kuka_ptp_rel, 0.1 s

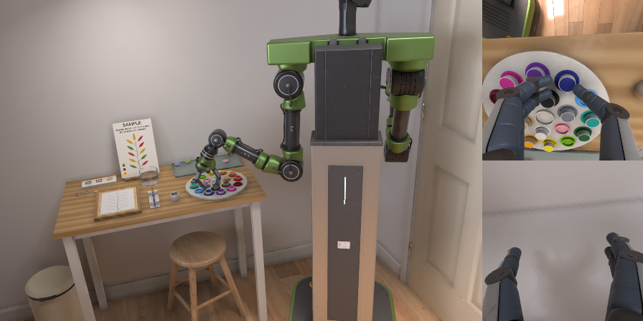R joints 0 15 138 0 -110 0, 618 -221 1156, 99 0 -13, 13 0 99, 126, tips 0 -75 146, 12 74 147, -12 74 147. L joints 92 -6 125 -10 -84 -165, 53 593 850, 2 -5 -100, -32 95 -6, 31, tips 0 24 145, 12 -24 146, -12 -24 146. Torso joints 576. Base. Camera -1658 30 1746, 89 21 -40, 20 -98 -7

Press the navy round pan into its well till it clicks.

L: PTP_REL {A1 -0.22, A2 -0.65, A3 0.33, A4 -0.12, A5 0.27, A6 0.24}
L: GRIP(32.2)
